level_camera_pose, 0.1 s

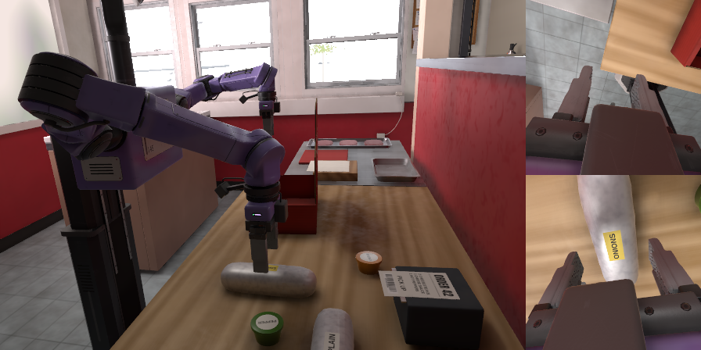R -14 365 661, 0 100 1, -24 1 -97, 82. L 9 242 1343, 0 100 0, -15 0 -99, 50. Base. Camera 1264, -2 29 96, 100 6 0
R496591415500600501476501403082 L502560586500600500485500401050 B500500500

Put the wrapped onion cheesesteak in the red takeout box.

R496595415
